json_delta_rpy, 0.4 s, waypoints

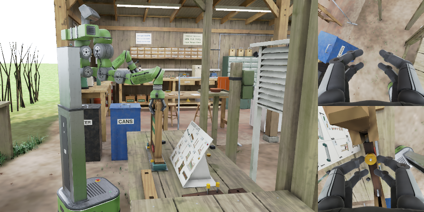R 220 -680 1030, -1 0 -100, -78 63 0, 26, tips 18 -21 146, 18 21 146, -18 15 144, -18 -14 144. L 671 265 1208, 56 12 -82, -14 -96 -23, 37, tips 18 27 147, 18 -26 146, -18 -26 146, -18 26 146. Base. Camera -765 -1966 1364, 60 78 -18, 79 -61 1

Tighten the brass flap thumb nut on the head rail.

{"right": {"position": {"x": -12.7, "y": 3.5, "z": -0.1}, "rotation": {"roll": 0.1, "pitch": 0.0, "yaw": 45.4}, "grip": 0.25, "thumb": {"thumb_x": 0.0, "thumb_y": -3.0, "thumb_z": 0.0}, "index": {"index_x": 0.0, "index_y": 2.3, "index_z": 0.0}, "middle": {"middle_x": 0.0, "middle_y": 7.9, "middle_z": 1.4}, "ring": {"ring_x": 0.0, "ring_y": -7.9, "ring_z": 1.4}}, "left": {"position": {"x": 0.3, "y": 0.0, "z": -0.3}, "rotation": {"roll": 0.1, "pitch": 0.1, "yaw": -0.1}, "thumb": {"thumb_x": 0.0, "thumb_y": -0.6, "thumb_z": -0.3}, "index": {"index_x": 0.0, "index_y": 0.7, "index_z": 0.2}, "middle": {"middle_x": 0.0, "middle_y": 0.5, "middle_z": -0.4}, "ring": {"ring_x": 0.0, "ring_y": 0.2, "ring_z": -0.2}}, "base": {"forward": 0.0, "left": 0.1, "turn_left": 0.0}}
